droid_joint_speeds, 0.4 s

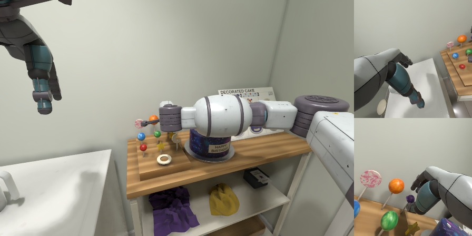R joints -44 117 79 117 16 -84 92, 841 -392 134, 55 -34 -76, 65 -40 64, 48, tips 22 24 153, 30 92 155, 6 92 154. L joints 150 33 -77 106 81 -98 72, 694 14 323, 0 0 -100, -100 0 0, 119, tips 21 14 152, 30 -130 154, 6 -130 154. Torso joints 289. Camera 252 -53 398, 77 -53 -35, -57 -82 0

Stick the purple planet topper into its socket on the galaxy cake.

[-0.05, 0.01, -0.05, -0.09, -0.06, 0.09, 0.05, 0.70, 0.000, 0.024, -0.004, 0.000, -0.020, -0.004, 0.000, -0.009, -0.001, 0.00, 0.00, 0.00, 0.00, 0.00, 0.00, 0.00, 0.00, 0.000, 0.000, 0.000, 0.000, 0.000, 0.000, 0.000, 0.000, 0.000, 0.000]
